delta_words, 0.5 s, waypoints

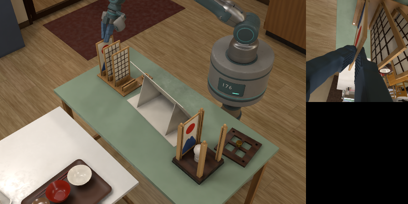R -276 1225 1694, -30 89 -33, 68 -4 -73, 4. Base. Camera 1467, 0 71 70, 100 1 0

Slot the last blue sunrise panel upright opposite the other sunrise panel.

R up 93 near 25 tipaway 6 ccw 1 tipleft 3 close 4 B500500500
